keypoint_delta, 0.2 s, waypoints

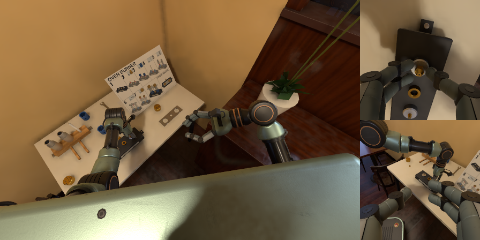R 31 472 223, -89 46 -2, -8 -11 99, 24, tips 0 -21 145, 12 20 146, -12 20 146. L -294 804 337, -1 100 0, 82 1 -58, 17, tips 0 17 145, 12 -17 147, -12 -17 146. Base. Head -8 61. Camera 874, 0 88 48, 100 0 0

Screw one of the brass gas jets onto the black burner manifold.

R500500500499499504500500495t500500500i500500500m500500500 L501500502511500515489500480t500501500i500500500m500499500 B500500500
